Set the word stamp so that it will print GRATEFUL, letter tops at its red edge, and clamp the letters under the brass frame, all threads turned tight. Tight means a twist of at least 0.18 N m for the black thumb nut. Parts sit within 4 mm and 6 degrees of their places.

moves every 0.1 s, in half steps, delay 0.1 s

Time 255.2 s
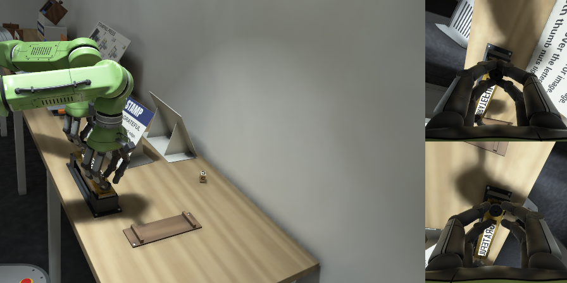C526 R459627438500600500438500422016t518484647i518516647m482516646r482484646e388569407 L431628479500600500562500578000t519506646i518495646m482494645r482506646e358575502

L497506500
L499504499
L499504499
L499506499
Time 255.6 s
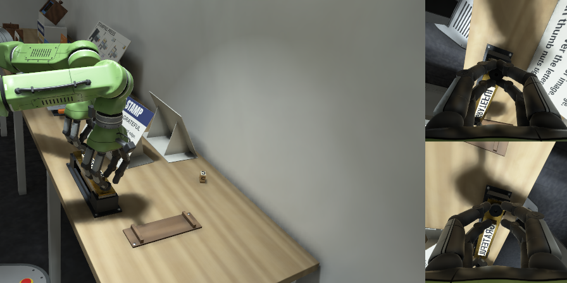C526 R459627438500600500438500422016t518484647i518516647m482516646r482484646e388569407 L431630479500600500562500578000t519506646i518495646m482494645r482506646e358575502

hold
hold
hold
L497502500t499488494i500519490m500516492r500483491
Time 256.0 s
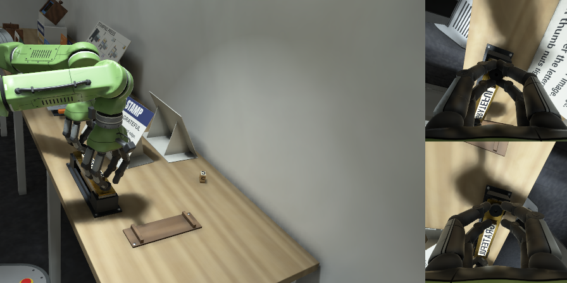C526 R459627438500600500438500422016t518484647i518516647m482516646r482484646e388569407 L431630479500600500562500578000t519506646i518495646m482494645r482506646e358576502

L497504500i500520489m500517491r500482491
L497506500
L497506500
L497506500500504500500
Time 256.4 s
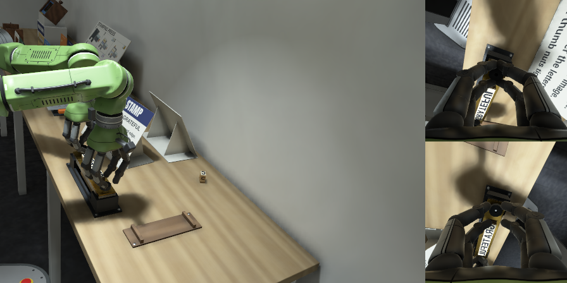C526 R459627438500600500438500422016t518484647i518516647m482516646r482484646e388569407 L431631479500600500562500578000t519506646i518495646m482495645r482506646e358576503

L497504500500510500500
L497502500500522500500
L497502500500536500500
L497502500500568500500
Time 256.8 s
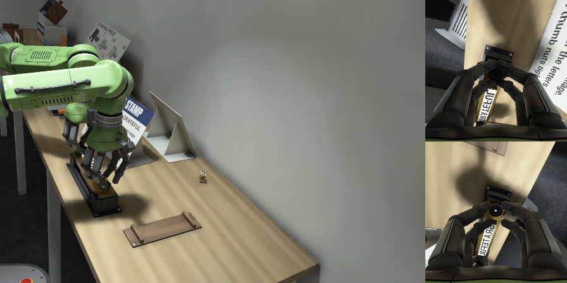C526 R458627438500600500438500422016t518484647i518516647m482516646r482484646e388569407 L431632479500600500570500571000t519506646i518495646m482495645r482506646e358576502

L497502500500598500500
L497502500500616500500
L497502500500620500500
L499502499500620500500
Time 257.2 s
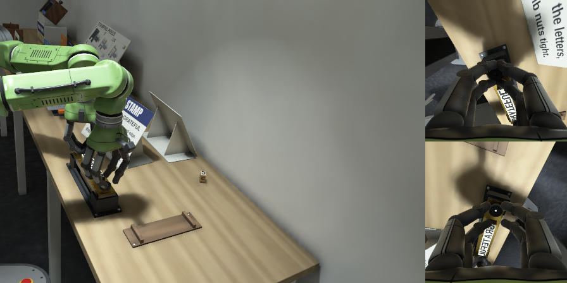C526 R459627438500600500438500422016t518484647i518516647m482516646r482484646e388569407 L431632479500600500599500512000t519506646i518495646m482495645r482506646e358574503

R499498499 L497502500500618500500
L497502500500618500500
L499502499500618500500
Re500502500 L499502499500620500500e500478500
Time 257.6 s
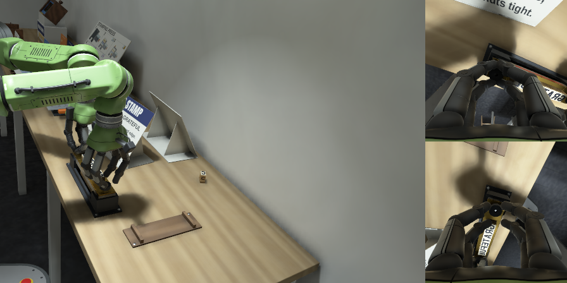C526 R459627438500600500438500422016t518484647i518516647m482516646r482484646e388569407 L431632479500600501576500435000t519506646i518495646m482495645r482506646e357571503

L497502500499620501500
L497502500499620501500
L497502500500618500500
L499502499500618500500
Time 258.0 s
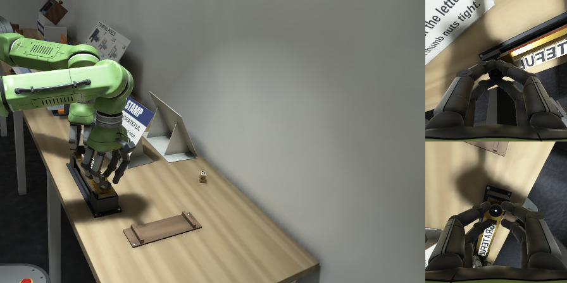C526 R459627438500600500438500422016t518484647i518516647m482516646r482484646e388570407 L431632479500600500503500400000t519506646i518495646m482495645r482506646e358567503

L499502499500618500500e500498500
L497502500499618501500
L497502500499610501500
L497502500500572500500
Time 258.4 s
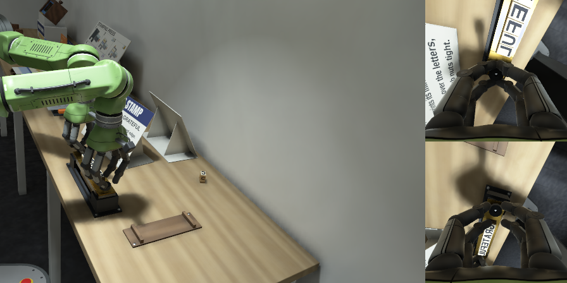C526 R458627438500600500438500422016t518484647i518516647m482516646r482484646e388570407 L431632479500600500428500430000t519506646i518495646m482495645r482506646e357566503

L496502499500530500500
hold
hold
L497500500500500500500
hold
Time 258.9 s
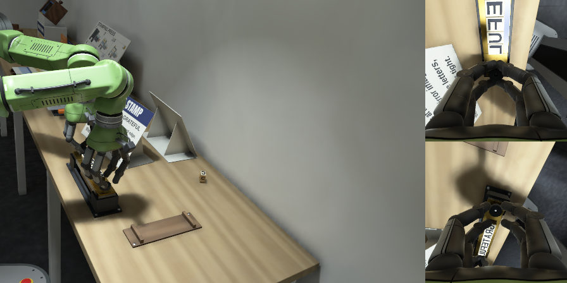C526 R459627438500600500438500422016t518484647i518516647m482516646r482484646e388570407 L431632479500600500415500448000t519506646i518495646m482495645r482506646e357565503

hold
hold
L497498500
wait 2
Li500519490m500516492r500483491
Lt500489494
R497504500 L497500500t500492495i500514492m500512493r500487493
R497510500 L497502500t499501498i500502496m500501497r500498497
R497514500 Lt499511500i500489500m500490501r500510500
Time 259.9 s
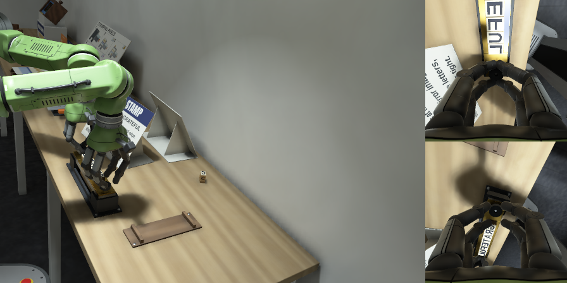C526 R459627438500600500438500422016t518484647i518516647m482516646r482484646e388570407 L431632479500600500415500448000t519506646i518495646m482494645r482506646e357565503

R500514500 Lt499513501i500486501m500487502r500513501
R500512500 Li500485503m500487503r500514503
R497512500t500501500i500499500 L499498499i500488502m500490502r500508502
R497510500t500506500i500495500m500496500r500504500 L499492499500490500500t500500501i500496501m500498501r500502501
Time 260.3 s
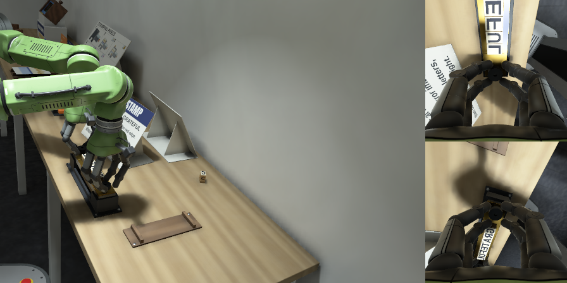C526 R459631438500600500438500422016t518484647i518516647m482516646r482484646e388571407 L431632479500600500415500448021t518519646i518482647m482482647r482518647e357565503

R500508500 L499486499500474500500i500501500m500501500r500499500
Rt500506500i500495500m500496500r500504500e500500500 L500482500500444500500i500503499e500514500
Rt500506500i500495500m500496500r500505500 L499484501500412500500t500499500r500498500
Rt500505500i500495500m500496500 L499488499500388500500i500502500m500501500
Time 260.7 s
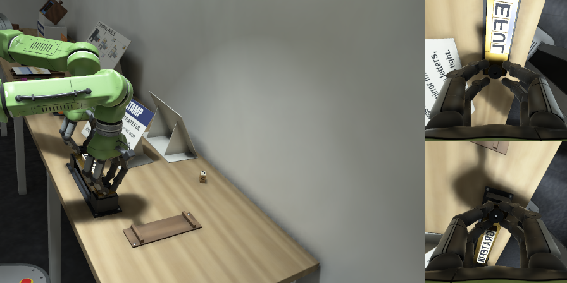C526 R459632438500600500438500422006t518490647i518512647m482513646r482487646e388572407 L431630479500600500426500433022t518518647i518481647m482481647r482519647e357566503

R497498500t500505500i500495500m500496500r500505500 L499492499500382500500m500501500
R497500500500530500500i500495500m500495500r500499500 L499498499500382500500t500499500i500502500m500502500
R497500500500576500500i500499500m500495500 L497500500500382500500
R497500500500610500500i500498499m500499499r500502499 L497500500500382500500
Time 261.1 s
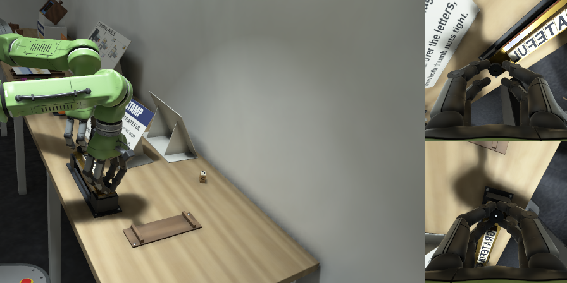C526 R459632438500600500433500426000t519493648i518508647m482510647r482490647e388572407 L431629479500600500497500400019t518517647i518482647m482483647r482517647e357570503

R499500499500622500500t500508496i500490495m500492496r500510496 L499498499500380500500
R499500499500624500500t500513493i500483492m500485492r500518493 L500500500501382501500
R499500499500624500500t500517491i500479489m500480490r500521490 L499500499501382501500
R497498500500626500500 L497500500500380500500
